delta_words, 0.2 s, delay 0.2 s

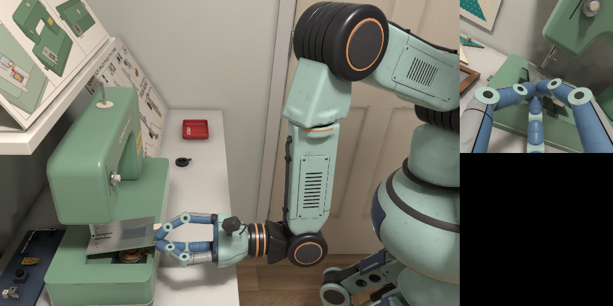R -96 471 470, -100 0 -6, -6 1 100, 4, tips 0 -10 144, 9 3 146, -10 5 146. Base. Camera 576, 2 52 86, 100 -5 0

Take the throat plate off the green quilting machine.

R down 1 away 64 cw 1 close 4t501507496i480493488m517495492 B500500500
